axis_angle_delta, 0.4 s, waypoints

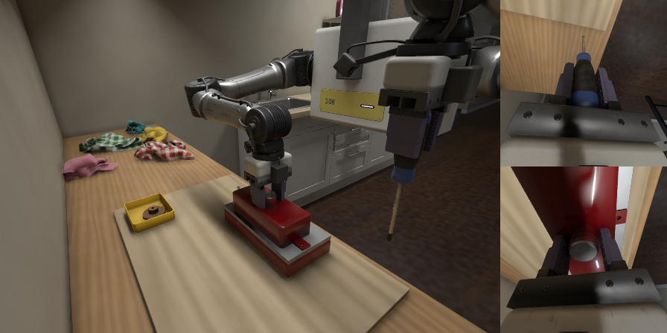R 430 42 127, 0 0 -100, -100 4 0, 46. L 407 303 317, 0 0 -100, -100 3 0, 29. Base. Camera 761 436 427, -53 -75 -40, -80 59 -3

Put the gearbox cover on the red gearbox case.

right position: 0.0 0.0 0.3; rotation: -0.95 0.29 -0.12 0.1; gripper: 5.4
left position: 0.0 0.0 0.0; gripper: 0.0
base: 0.0 0.0 0.0
